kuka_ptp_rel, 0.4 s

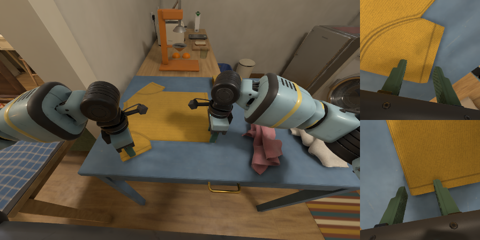R joints 111 28 -79 101 81 -98 -18, 505 -105 829, 0 -1 -100, 100 -1 0, 44. L joints 107 47 -75 124 83 -99 17, 429 192 835, 1 0 -100, -85 -53 -1, 44. Torso joints 325. Base. Head 3 48. Camera 219 4 1223, 67 3 -74, 5 -100 0

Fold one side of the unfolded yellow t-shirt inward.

R: PTP_REL {A1 -1.45, A2 -0.02, A3 -0.77, A4 -0.30, A5 -1.54, A6 1.26, A7 -0.31}
L: PTP_REL {A1 -1.75, A2 0.14, A3 -0.95, A4 -0.19, A5 -2.22, A6 1.32, A7 -0.45}
